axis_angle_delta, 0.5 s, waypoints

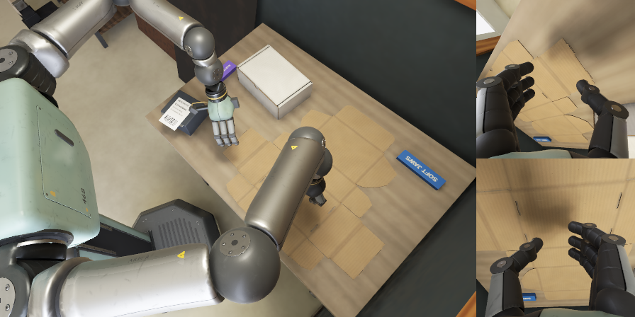R 620 -140 105, 0 0 -100, -40 92 0, 38, tips 0 -29 145, 23 27 146, 0 27 146, -23 27 146. L 482 128 113, 1 -32 -95, 36 89 -29, 64, tips 0 41 145, 23 -40 147, 0 -40 147, -23 -40 147. Base. Camera 440 -352 967, 4 41 -91, 94 -33 -11

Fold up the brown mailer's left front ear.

right position: 0.0 0.0 -0.1; rotation: -0.29 0.94 0.19 0.1; gripper: 3.8; thumb: 0.0 0.0 0.0; index: 0.0 0.0 0.0; middle: 0.0 0.0 0.0; ring: 0.0 0.0 0.0
left position: -3.2 -9.3 0.5; rotation: -0.19 0.15 0.97 35.7; gripper: 6.5; thumb: 0.0 0.0 0.0; index: 0.0 0.0 0.0; middle: 0.0 0.0 0.0; ring: 0.0 0.0 0.0
base: 0.0 0.0 0.0
